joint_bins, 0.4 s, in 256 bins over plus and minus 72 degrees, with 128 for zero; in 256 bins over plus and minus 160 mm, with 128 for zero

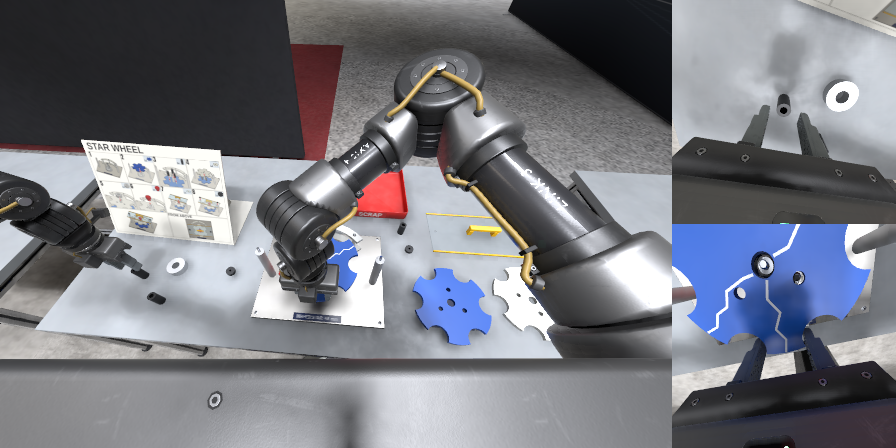R joints 99 -16 -106 118 -69 -1 48, 296 50 118, -1 0 -100, -9 -100 0, 52. L joints 97 77 -119 96 -68 -1 -76, 395 582 61, 0 0 -100, -8 -100 0, 40. Torso joints 783. Base. Head 0 54. Camera 123 0 637, 58 0 -81, 0 -100 0

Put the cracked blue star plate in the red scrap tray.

135 134 132 130 128 134 124 96 128 128 128 128 129 128 128 92 129 128 128 128 128 128
